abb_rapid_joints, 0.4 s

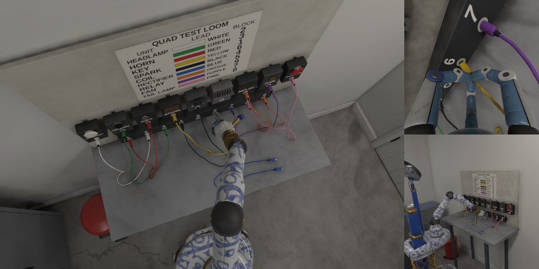R joints 14 32 -14 101 89 25 77, 674 -189 65, 74 2 -67, -67 -3 -75, 0, tips 0 -7 131, 8 3 133, -8 4 133. Torso joints 476. Base. Camera 260 15 1225, 30 -10 -95, -30 -95 0
MoveAbsJ [13.6,32.3,-14.2,101.0,88.9,25.3,77.3], vmax, fine, tool0;
g_MoveTo 0.0;
Set_thumb [0.0,-6.5,130.6];
Set_index [8.0,3.4,133.3];
Set_middle [-7.7,3.8,133.3];
Set_torso [476.0];
Set_base [0.0,0.0,0.0];

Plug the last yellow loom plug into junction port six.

MoveAbsJ [13.3,33.1,-14.2,99.7,88.3,25.2,78.5], vmax, fine, tool0;
g_MoveTo 13.8;
Set_thumb [0.0,8.0,118.6];
Set_index [-16.1,-8.9,108.2];
Set_middle [16.0,-9.4,109.0];
